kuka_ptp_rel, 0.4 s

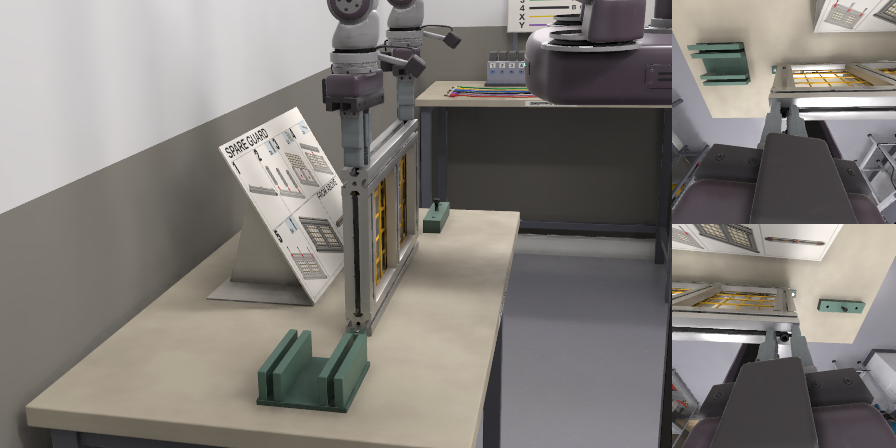R joints 1 29 19 118 -1 13 -14, 379 -195 272, 0 0 -100, 23 -97 0, 22. L joints 3 20 37 106 1 17 -16, 382 204 272, 0 0 -100, -21 -98 0, 12. Torso joints 961. Base. Camera 99 1432 537, 24 -93 -28, -97 -24 -3

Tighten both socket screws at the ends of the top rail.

R: PTP_REL {A1 0.18, A2 -0.21, A3 0.33, A4 -0.19, A5 0.68, A6 0.07, A7 -52.09}
L: PTP_REL {A1 0.00, A2 0.03, A3 0.14, A4 -0.29, A5 0.31, A6 0.28, A7 -51.34}
L: GRIP(0.0)
